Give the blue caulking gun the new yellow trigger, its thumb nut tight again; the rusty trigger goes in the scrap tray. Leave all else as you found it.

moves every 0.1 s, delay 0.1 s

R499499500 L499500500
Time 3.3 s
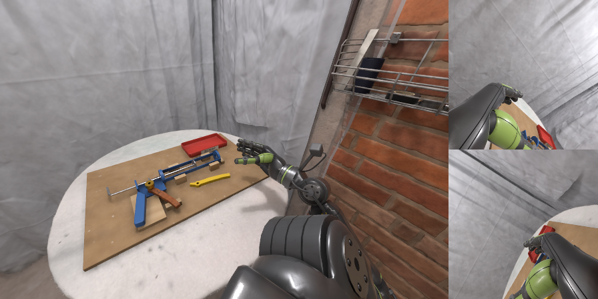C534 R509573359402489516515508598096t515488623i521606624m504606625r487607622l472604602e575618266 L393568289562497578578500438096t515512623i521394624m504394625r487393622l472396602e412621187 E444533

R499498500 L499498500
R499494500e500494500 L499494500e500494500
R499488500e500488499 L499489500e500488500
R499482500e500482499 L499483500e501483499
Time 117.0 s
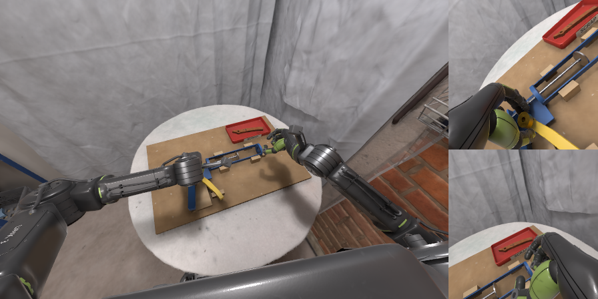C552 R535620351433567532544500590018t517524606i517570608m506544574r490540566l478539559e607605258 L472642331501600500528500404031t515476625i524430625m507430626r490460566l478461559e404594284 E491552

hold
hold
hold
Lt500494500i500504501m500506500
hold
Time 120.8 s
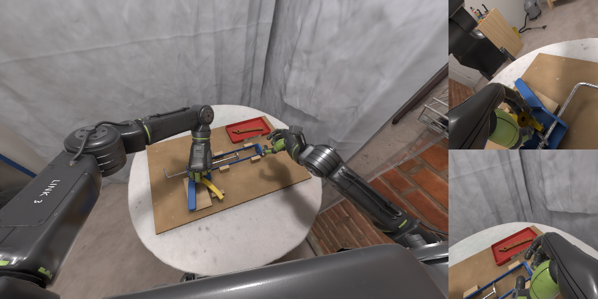C552 R535620351433567532544500590018t517524606i517570608m506544574r490540566l478539559e607606258 L472642331500600500507500600020t515471624i524436625m506435625r490457556l478458551e431572304 E491552

L499498499500495500500t500501500i501500500m500500499
L499499499500486500500t500502500i500498500m500498500e491498498
L499499498501473499500t500504500i500496500m500496500
L499499498501459499500i500496500m500496500
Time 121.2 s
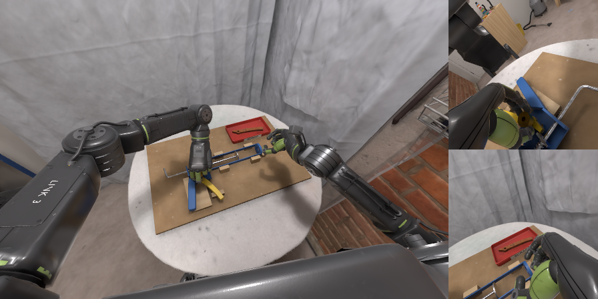C552 R535620351433567532544500590018t517524606i517570608m506544574r490540566l478539559e607605258 L472642331500600499498501600023t515473624i525435625m506434625r490457556l478458551e429571304 E491552

L499499498500449499500m500498500e457506487
L499499499500443499500t500502500i500498500m500499500r500502503l501502502
L499499499500442499500r500503504l501502503e449502477
L500499498500442499500r500502507l501502506
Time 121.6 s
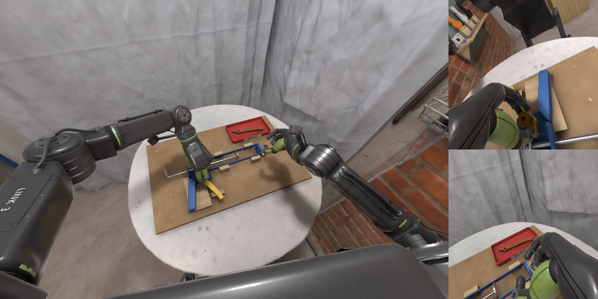C552 R535620351433567532544500590018t517524606i517570608m506544574r490540566l478539559e607605258 L472642331499600500433499575030t514475624i524431625m506430625r490457557l478458551e412573299 E491552

L500499498500445499500l500501505e458494476
L500499498500451499500r500501503l500501503
L501499499500459499500r500500502l500500502e479483489
L501499499500465499500r500500502l500500502
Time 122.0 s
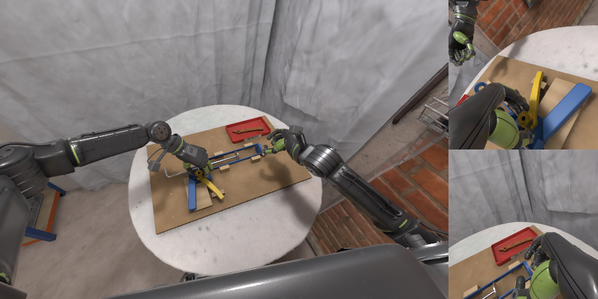C552 R535620351433567532544500590018t517524606i517570608m506544574r490540566l478539559e607605258 L472642331499600500401499511031t514476624i524430625m506430625r490459563l479461557e394571289 E491552

L500499498500469499500r500500502
L500499497500470499500r500500502e492500493
L501499498500469500500e492522487
L500500499500466500500
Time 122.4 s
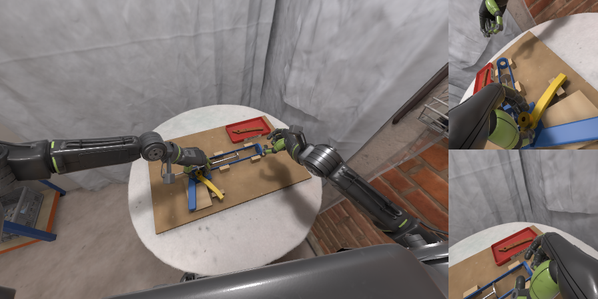C552 R535620351433567532544500590018t517524606i517570608m506544574r490540566l478539559e607605258 L472642331500600500410500456031t514476624i524430625m506430625r490460565l478461559e389565287 E491552

L499499500500462500500
L500499501501457500500
L500499502501451500500
L500499502500446500500e528532508
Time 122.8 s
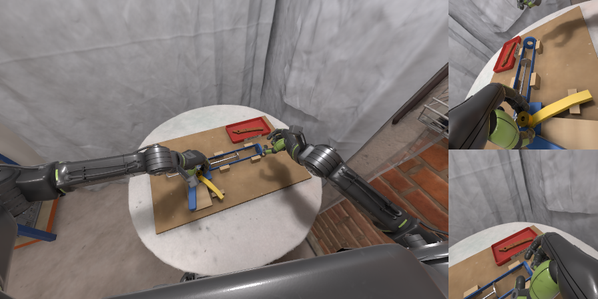C552 R535620351433567532544500590018t517524606i517570608m506544574r490540566l478539559e607605258 L472643331500600499447499415031t514476624i524430625m506430625r490460566l478461559e390579282 E491552

L500499501500445500500
L500499500501453500500
L500499499501465501500e531515510
L499500499500481501500
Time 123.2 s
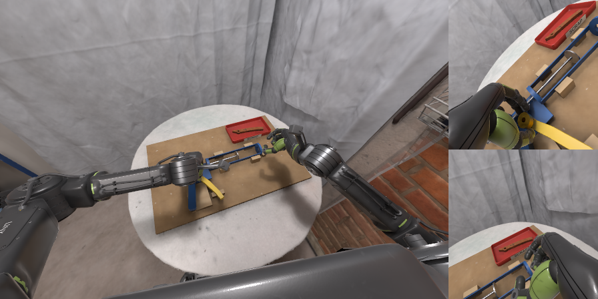C552 R535620351433567532544500590018t517524606i517570608m506544574r490540566l478539559e607605258 L472642332501600500512499401031t514476624i524430625m506430625r490460566l478461559e403591285 E491552

hold
hold
hold
L500499499500500500500
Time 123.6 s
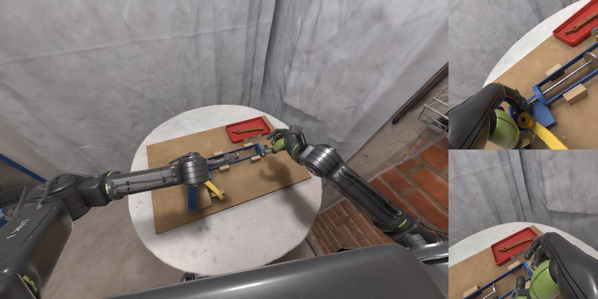C552 R535620351433567532544500590018t517524606i517570608m506544574r490540566l478539559e607605258 L472643331500600500536500407031t514476624i524430625m506430625r490460566l478461559e407593287 E491552

hold
Lt501495500i500505500m500505500
hold
Li499506500
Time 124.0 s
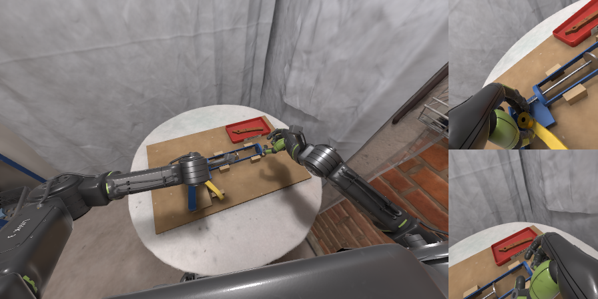C552 R535620351433567532544500590018t517524606i517570608m506544574r490540566l478539559e607605258 L472643331500600500536500407030t515476624i524431625m506431625r490460566l478461559e407593287 E491552

Lt500499500i499501500m501500500
Lt501493498i499503499m500502499r500500499
Lt501487497i499505498m500505498r500500497l501500497
Lt501483495i499508498m499508497
Li499507498r500500497
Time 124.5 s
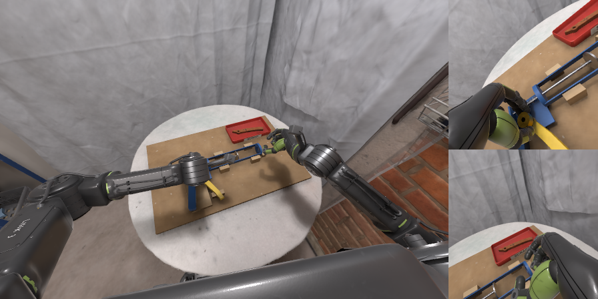C552 R535620351433567532544500590018t517524606i517570608m506544574r490540566l478539559e607605258 L472643331500600500536500407022t515472624i523436625m506434625r490460565l478461559e407593287 E491552

L499498499500504500500t501484495i499508498m500508497r500500497l501499498
L499498499500512500500l501499498
L499499499500525500500r500500497l500500498
L499499499500540500500r500500497l500500498
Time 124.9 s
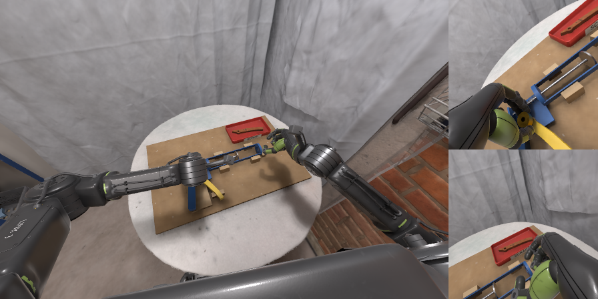C552 R535620351433567532544500590018t517524606i517570608m506544574r490540566l478539559e607605258 L472643331500600500532500405020t515471624i523436625m506435625r490460562l479460556e405592286 E491552

L499499499500550500500e464473489
L499499498500555500500r500499497l500499498
L499499498500552500500e476465497
L500499498500548499500
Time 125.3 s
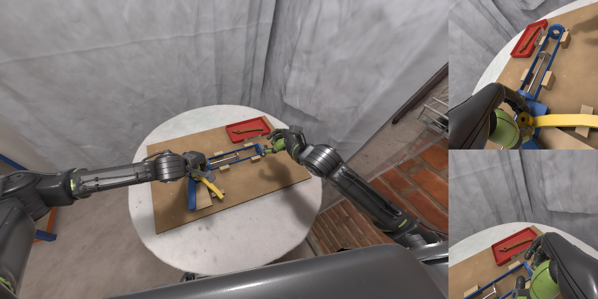C552 R535620352433567532544500590018t517524606i517570608m506544574r490540566l478539559e607605258 L472643331499600499461499408020t516471624i523437625m506435625r491460558l479460553e392582283 E491552

L500499498500542499500t500484496r499499499l500499499e496461511
L499498499500535499500
L499498499500530500500
L499499500500529500500t500484495r500499499
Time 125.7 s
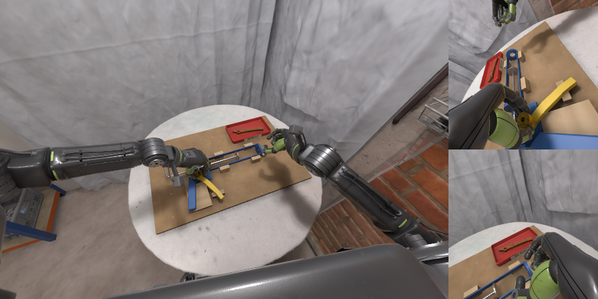C552 R535620351433567532544500590018t517524606i517570608m506544574r490540566l478539559e607605258 L472643331500600500414499448020t515471624i523437625m506435625r490459557l478459552e389567286 E491552

L499499500500530500500
L500498500500535500500e511527502
L500498499500542500500
L500499498500548500500
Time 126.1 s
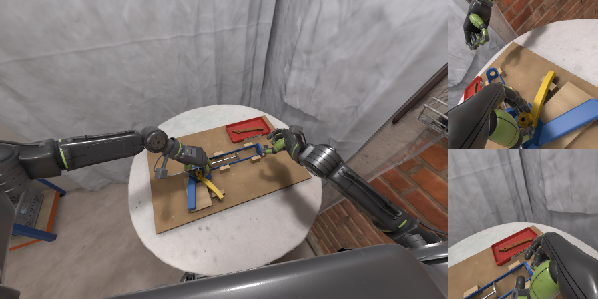C552 R535620351433567532544500590018t517524606i517570608m506544574r490540566l478539559e607605258 L472642332499600500400499492020t516471624i523437625m506435625r490458556l478458551e393570289 E491552

L500499498500552500500
L500498498500554500500
L500499498500555500500
L500499498500555501500e551495521
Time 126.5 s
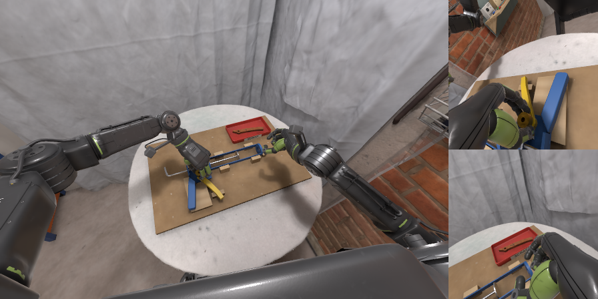C552 R535620351433567532544500590018t517524606i517570608m506544574r490540566l478539559e607605258 L472642331500600500421500561020t515471624i523437625m506435625r490458556l478458551e408575296 E491552

L499499498501555501500e549488519
L499498499501548501500
L499498499500538501500
L499498498500523501500
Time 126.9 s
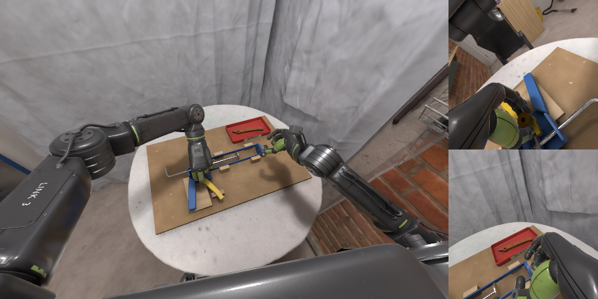C552 R535620351433567532544500590018t517524606i517570608m506544574r490540566l478539559e607605258 L472642331501600500486500599020t515471624i523437625m506435625r490458556l478458551e426572303 E491552

L499498498500510501500
hold
hold
hold
